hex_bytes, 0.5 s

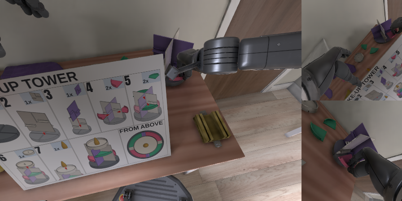R 116 386 361, 9 99 14, -32 -10 94, 0, tips 14 37 124, 24 50 125, 6 52 125, -10 43 56, -22 42 51. L -223 126 231, 0 100 0, -12 0 -99, 96, tips 15 12 123, 21 -106 124, 4 -106 125, -13 -107 122, -28 -104 102. Base. Head 7 48. Camera 474, -2 84 54, 100 2 0

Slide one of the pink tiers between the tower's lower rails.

81D8EF83E79D7DE83BFFF7FA7F380780280F80B80880D809800800800800800800800800800800800800000800800800800800800800800800800800800800800800800800800800800
